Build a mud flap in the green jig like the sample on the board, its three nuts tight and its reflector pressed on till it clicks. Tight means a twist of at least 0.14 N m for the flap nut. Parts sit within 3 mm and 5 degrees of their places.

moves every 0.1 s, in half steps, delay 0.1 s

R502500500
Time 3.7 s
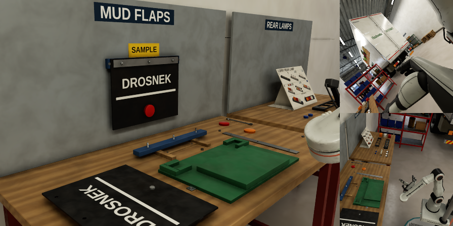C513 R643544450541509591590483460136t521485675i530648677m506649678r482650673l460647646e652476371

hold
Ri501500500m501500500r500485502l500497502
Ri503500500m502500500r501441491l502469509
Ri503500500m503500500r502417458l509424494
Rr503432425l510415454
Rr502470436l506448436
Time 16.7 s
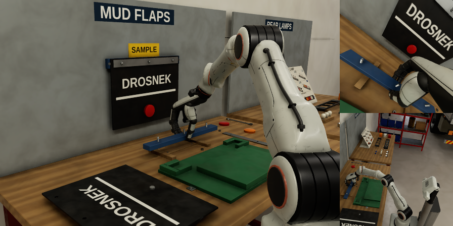C513 R522596557500600501430499571033t522540676i534594678m510594678r486559580l469559573e559499438

R577494421
R574504424
R560512436
R544516452
R529514468
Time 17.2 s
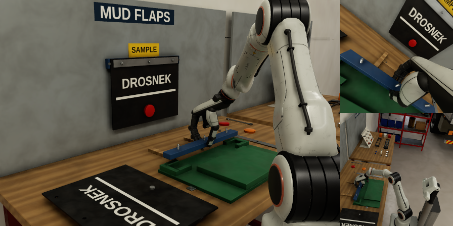C513 R539598541500600501430499571033t522540676i534594678m510594678r486560579l469560572e565489427

R518510479
R510502489
hold
hold
hold
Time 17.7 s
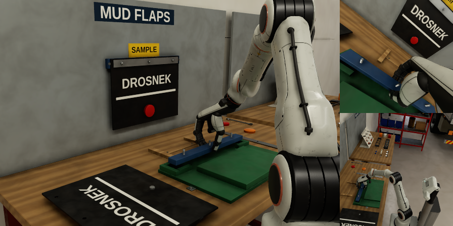C513 R542601537500600500429500571033t522540676i534594678m510594678r486560579l469560572e566488426

R499494496
R499496496500500498500
R500500498
R500502498
R501504498
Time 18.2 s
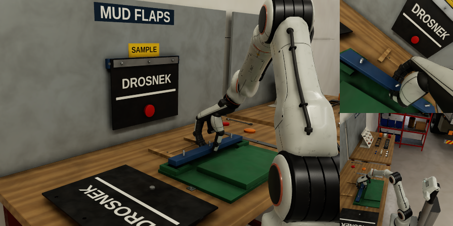C513 R542602537501600499429501571033t522540676i534594678m510594678r486560579l469560572e566488426

R501504496502500500500
R501504498
R500504498
R499504496
R499504496
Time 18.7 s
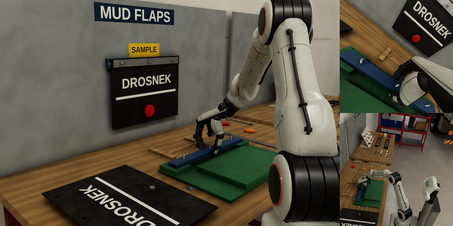C513 R542605537501600500429501571033t522540676i534594678m510594678r486560579l469560572e566489427

R501504496
R501504498
R501502498
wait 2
R500494498
hold
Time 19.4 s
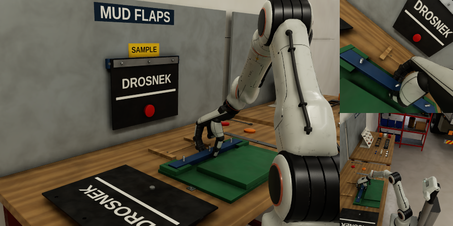C513 R542607537501600500429501571033t522540676i534594678m510594678r486560579l469560572e566490428

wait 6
R500498498500500500500t504536487i497481494m498480492r500501500
Rt501511498i499495499m499494499
Rt500499500i500501500m500501500r500499500
Rt500499500i500501500m501501500r500499500
R501498496t500499500i500502500m501502500
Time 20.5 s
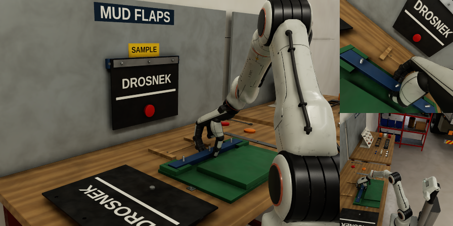C513 R542606537501600500429501571037t522537677i534596678m509596678r486560579l469560572e566490428

Rt500499500i500502500m500502500
Rt500493500i500506500m500506500r500499502l500499502
Rt500490499i500509500m499510499r500499506l500499504
Rt499492500m499507499r500496506l501497508
Rt499498500i500505500m500502500r500499509l501498505
Ri500503500
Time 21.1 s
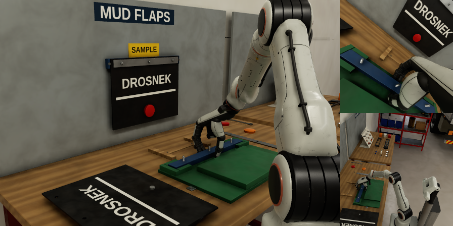C513 R542606537501600500429501571056t522528676i534605678m509605678r486558585l469558576e566490428

R501502498m500498500r500501505l501498504
R501500498r500500503
R501492498500500498500r500500503
R499478494t500501500l500501502
R493458489500504502500t501508499i500496500m500496499r500500499l500501500
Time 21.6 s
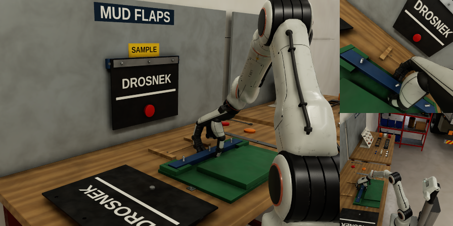C513 R542606537501600500429501571055t521529676i534608678m509604678r486557593l470555583e566490428

R486448479499510506500t501516497i499492499m500493498r500500496l501501497
R478444462497520511500t500499500i500501500m500501500r499500500l501500501
R471446448494530516500t499492501i500500501m500504501
R466452436491538523500
R462464429488544526500r500500501l500500501
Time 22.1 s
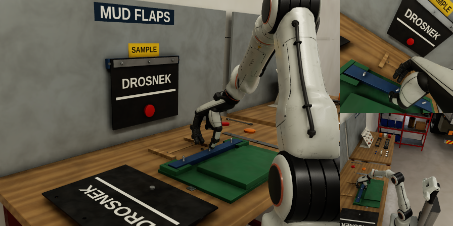C513 R537594530493600498440498580050t521533676i533605678m509602677r486557593l470555584e565482416

R460476428483546525500
R460484431482544521500
R462492437481540515500
R464496445477534508500
R468498452476528504500
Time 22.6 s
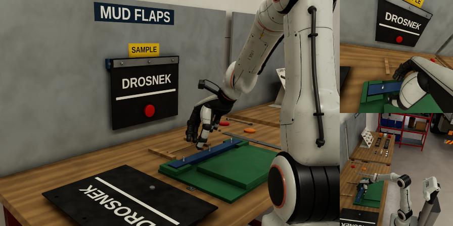C513 R526587511471595492479501598053t521529676i533604679m509604678r486557594l470555584e563474396

R471500456477526499500
R471502456476526496500
R469502456476528494500
R466506453473530492500
R465508449473534490500
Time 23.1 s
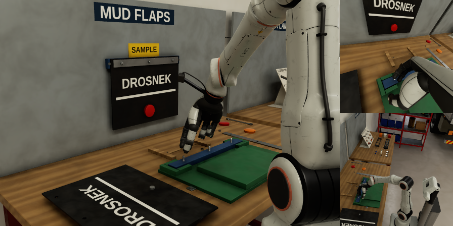C513 R517588498468593481506522597053t521529676i533604679m509604678r486557594l470555584e561473389

R459512444470538489500
R458518438468540487500
R457528434466542488500
R457532434467540492500
R461534444470534495500
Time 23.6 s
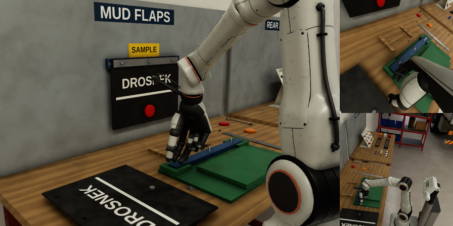C513 R507592482467589468543544579053t521529676i533604679m509604678r486557594l470555584e557473390

R473530455476526496500
R483524471485516498500
R490514484492506500500
R496508493496502501500
hold
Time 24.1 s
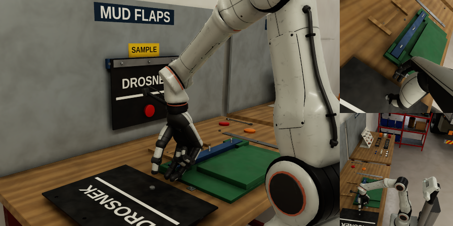C513 R499599471462584461560554559053t521529676i533604679m509604678r486557594l470555584e553475395

hold
R502498500
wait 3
R502500501
hold
hold
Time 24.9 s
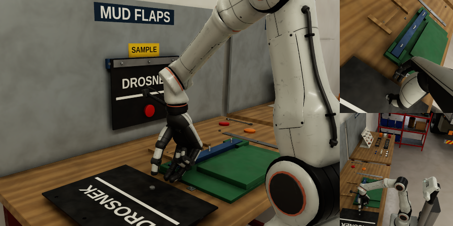C513 R499599471462584461560555559053t521529676i533604679m509604678r486557594l470555584e553475395

hold
R501502498t500505500i500493499m500496500
R501504498
R501508498i500494499m500496500
R502510500t500504500i500497500m500496500
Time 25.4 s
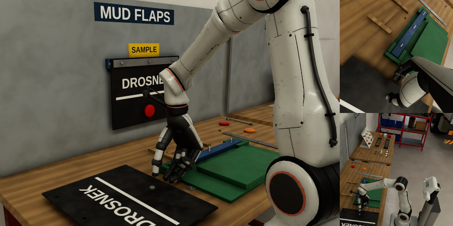C513 R500600471462584461560555559044t521533676i533597678m509600678r486557594l470555584e552475395

R502510500m500496500
R501510498t500503500
R501510498t501508498i500496499m500496499r500500498l500500499
R501510498t500501500i500500501m500499500r501500500l501500500
R501510498t501507499i500497499m500497499r500500499l501500499
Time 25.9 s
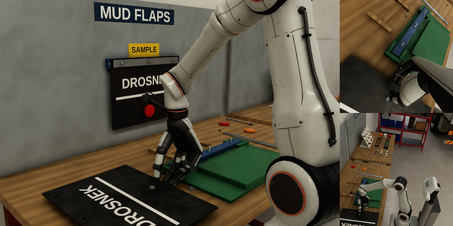C513 R500603471462584461560555559032t522540675i533593677m509594677r486557593l470555584e552475397

R501510498t501515497i499493498m500493498r500500496l501501497
R502508500t500498501i500501500m500501501r500500501l500500501
R502506500t499492502r500500502
R502506500
R501506498
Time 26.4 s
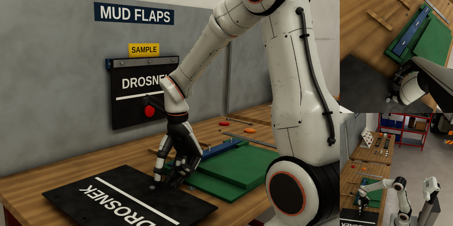C513 R500606470462584461560555559033t521540676i533594678m509594678r486557594l470555585e551476398

R501506498i500501500
R501498498
hold
Rm500502500
Rm500501500
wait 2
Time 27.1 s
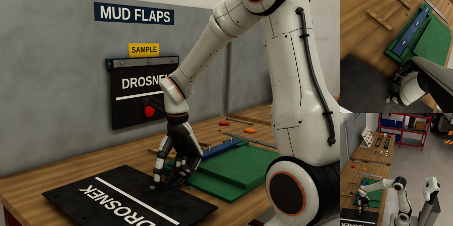C513 R500606470462584461560555559036t521538677i533595678m509595678r486557594l470555585e551476398

R497498495
R491498490
R486498487
R488500486
R494500491
R499498496500500502500
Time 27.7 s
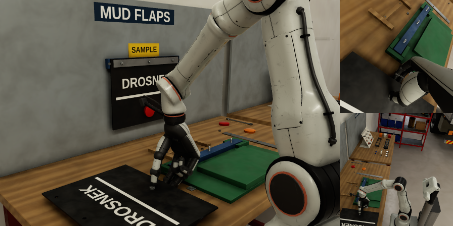C513 R497606468462584461560554559035t521539677i533595678m509596678r486557594l470555585e551476397

hold
Rt500499500
Rt500502500i500498500m500497500
Rt500505500i500496500m500495500
Ri500496500m500495500
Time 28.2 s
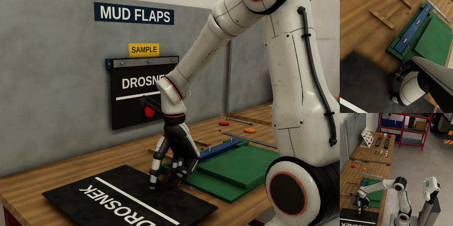C513 R497606468461584461559555559035t521539677i533595678m509595678r486557594l470555585e551476396

Rt500505500i500501500m500495500
Rt500506500m500500499
Rt500506498i500496499m500497498
Rt501517495i499489498m500492497r500500496l500501497
Rt503527491i498484496m499486495l501500496
Rt503531489i498483495m499484494r500500496l501501496
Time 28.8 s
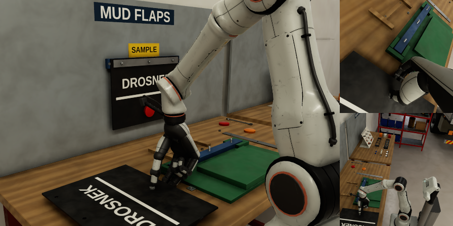C513 R497606468461583461559555559028t521543676i534593678m509591678r486557592l470556583e551476396

Rt503530490r500500496l501501496
Rr500500496
Ri498485496m499486494r500501496l501501497
Ri498487497m499488495r500501496l500501497
hold
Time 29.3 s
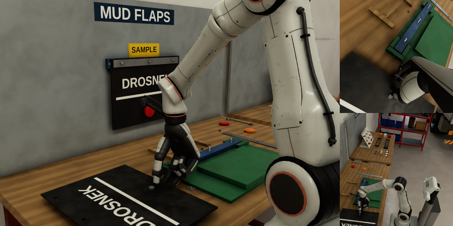C513 R497606467460582460559557558014t521553674i534589677m509587677r486558586l470557577e551476397

Ri498487495r499501496l500501497
hold
Ri498487495r499501497l500501497
R502498501
R502494501502500500500m500488494r500502498
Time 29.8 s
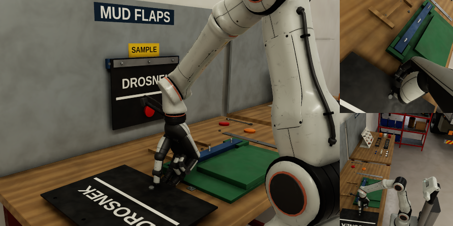C513 R497606467460582460559557558012t521554673i534589677m508586678r486559581l469559573e551476397

R507486504499500502500
R510476508495500505500
R513468509492500510500t503521493i498487497m499487495r500501499
R513462511487500515500
R515456513484500518500
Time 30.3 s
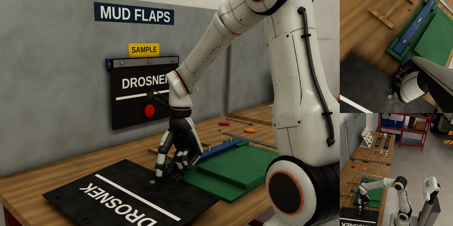C513 R498601469454576454554565553005t522558673i533585677m509583677r486560579l469559572e553476397

R516454515482498519500t502518494i498488496m499486494
R519456518482498519500
R524460521483500516500t502518493i498489496
R529466528487500514500t502519492m499487494
R535472533488500511500
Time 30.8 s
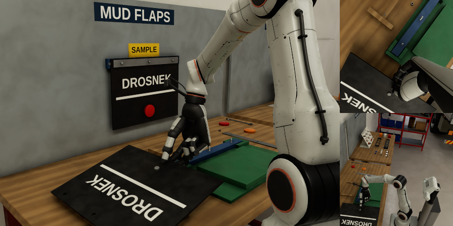C513 R502589473443559443542581542000t522559673i532581676m508581676r486561579l469559572e556477402

R537478534490500509500t502520492i499490497
R534482531492500508500
R526486522495500505500
R518490514497500503500t502521492i499490497m500487495
R508492506
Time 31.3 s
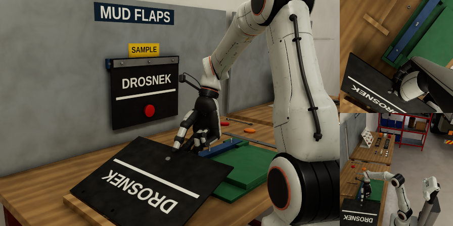C513 R510584481439551439536586536000t521559674i533580676m508580676r486561579l469559572e558480410

hold
hold
hold
hold
hold
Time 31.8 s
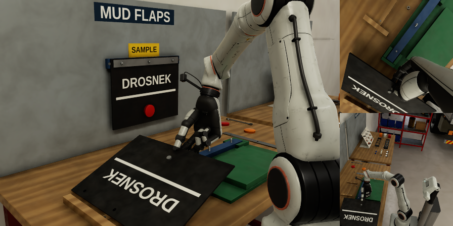C513 R511583481439550439536586536000t522559674i534580677m508580677r486561579l469559572e558480411

R499498496
hold
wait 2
Rt501516493i498493497m500490495
R500500498t500506498i499497499m500496498
Rt500499500i500501500m500501500
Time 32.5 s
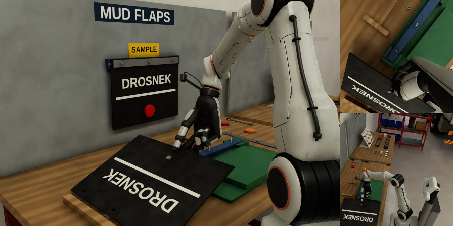C513 R511583481439551439536586536000t522559674i533580677m509580677r486561579l469559572e558480411

Rt500499500
Rt500498500i500502500m500501500
Rt500498500m500501500
Rt500498500m499501499
Ri500500499
Ri500499499
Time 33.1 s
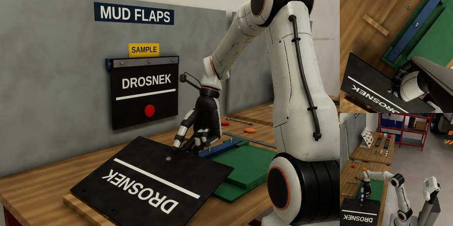C513 R510584481439550439536586535008t522556674i534585678m508585678r486561579l469559572e558480411

R496498493m500498499
R491500488i500498499m500497499
R485502481i500497499
R482506478m500497499
R480508476m500497499
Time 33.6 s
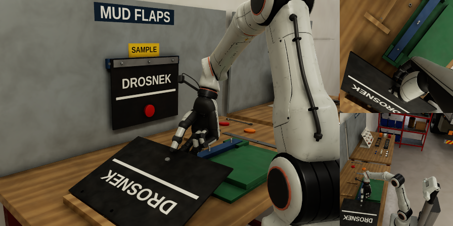C513 R508585479439550439536586535007t522556674i534584677m508584677r486561579l469559572e558480410

R480510478r501500500l499500500
R484508483
R489504488i499498500
R496500491r499500500l501500500
R499498494m500497499
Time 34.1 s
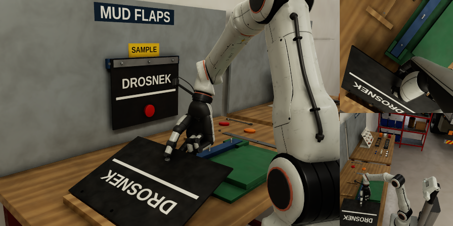C513 R504587475439551439536586536007t522556674i534584677m508584677r487561579l468559572e557479408

hold
hold
Rt501511497i499494498m500492497r500497513l502497511
R501500498t504529487i497485494m500484492r500497509l502497508
Rt506543478i496477491m499477488r499500503l501500502
R502498500r500501496l501501497
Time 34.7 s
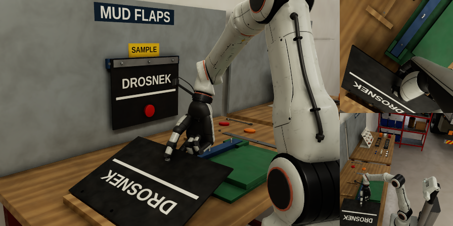C513 R504587475439551439536586536001t523561673i533583677m509583677r486558589l470556580e557479408

R502498500497500505500t503532483i496475489m498474486r500501496l501501497
R502498501492500508500i496475489r500501496l500501497
R505496503483500516500l500501497
R507494502475500525500r499501496l500501497
R509494504468500530500
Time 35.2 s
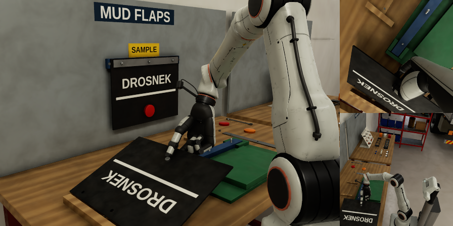C513 R505586475435539435527592528000t522563672i532582677m502582677r486559582l470558574e557481412

R510492506465500533500t504535481i497477490r500502498l500501498
R510490508463500536500
R514488505465502535500
R526480506472508529500
R543474506479516524500t502539479m505480489
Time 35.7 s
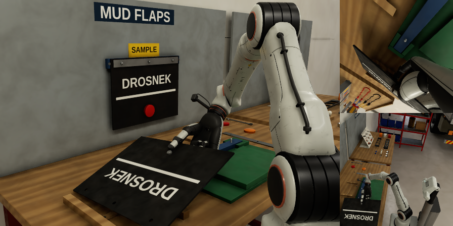C513 R507582477428498430499600499000t524559674i533582677m502579676r486561580l469559572e561492430

R564472507487528515500
R580474509492540510500
R591476511495548505500t500539479r499500499
R595484510497550503500
R595490510497552503500
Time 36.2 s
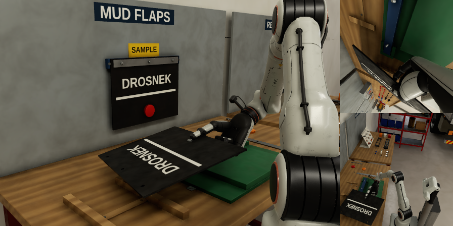C513 R526575482410487459488599495000t524559674i533582677m503579676r486561579l469559572e573489426

R593494508497552505500
R591498509499552502500
R591500509499552502500t499539479
R589502509499554502500
R587504510499554502500
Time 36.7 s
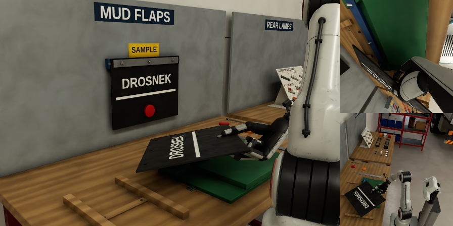C513 R551575488401487508487599501000t523559674i533582677m503579676r485561579l469559572e582481411

R582506509500552502500t498539479m504479488
R583510510500552502500
R577516510499552502500
R571518511501550504500t498539479i496476490m506479488
R560520510501542504500
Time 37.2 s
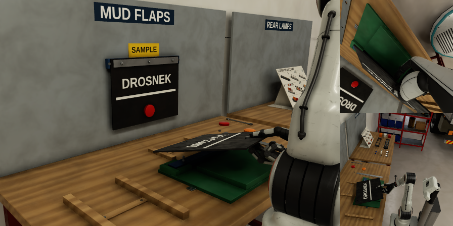C513 R575579493417487554489599507000t523559674i533582677m501579676r485561579l469559572e585478399

R548520509500532502500t497539478m502480489
R531514507500520502500t496540478i498480491m495484492
R513508503500510502500t501541478i498482492m496483491
R502502501t504541478m500480489
hold
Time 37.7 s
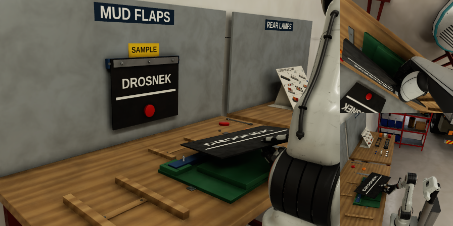C513 R586583496430488571490599508000t518558674i532579676m509581676r485561579l469559572e586477397

R498496500504500501500m498481490
Rm497482491
R498496499507500502500
hold
hold
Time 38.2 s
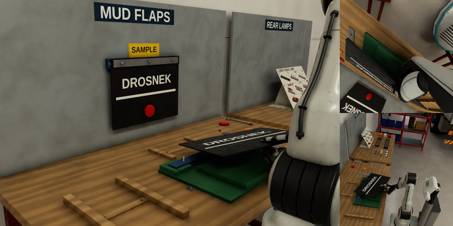C513 R586583496430487570490599509000t518558674i531579676m510580676r485561579l469559572e586477397

hold
hold
Rt504541478
R496496501
hold
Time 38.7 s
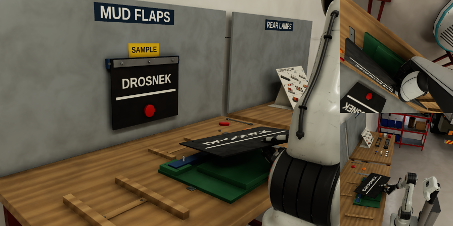C513 R586583496430487570490599509000t519558674i531579676m510580676r485561579l469559572e586477397

hold
hold
R500496500504498501500
R500496500504496501500t505541478m497481490
R500498500505492503500
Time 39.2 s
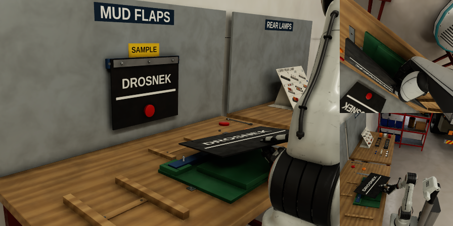C513 R586583497430487570490599509000t519558674i531579676m510580676r485561579l469559572e586478398

R500498500503488503500
R500498502501486504500
R500496502500484502500
R500498502500484502500
R500498502501484504500t506541477
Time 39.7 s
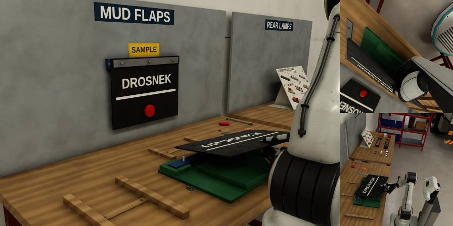C513 R586583497422487561489599506000t519558674i531580676m508580676r485561579l469559572e590480401

R500498502503482503500
R500496502503482503500
R500498502501484504500
R500498502501486504500
R499502502501488504500
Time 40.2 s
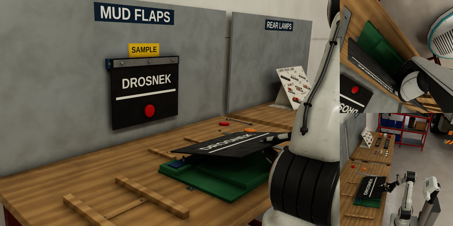C513 R586584497413488548487599501000t519558674i531580676m508580676r485561579l469559572e594483407

R499504502501490504500
R498506500503494503500
R500506498
R498506499503500503500
R498504499
